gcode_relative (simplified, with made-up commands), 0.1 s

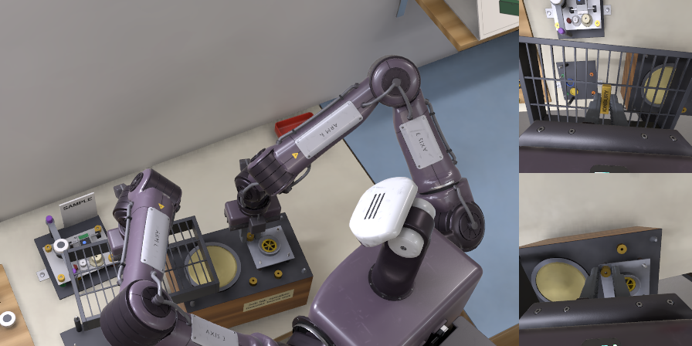R 411 -27 178, 0 0 -100, -45 -89 0, 21. L 485 216 245, 0 0 -100, -41 -91 0, 14. Base. Camera -234 713 1802, 38 -44 -82, -69 -72 7

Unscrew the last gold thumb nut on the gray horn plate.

T1 G91 G1 X0.0 Y0.0 Z0.0 A0.0 B0.0 C0.0 S0.1
T2 G91 G1 X0.0 Y0.0 Z0.0 A0.0 B0.0 C0.0 S0.0
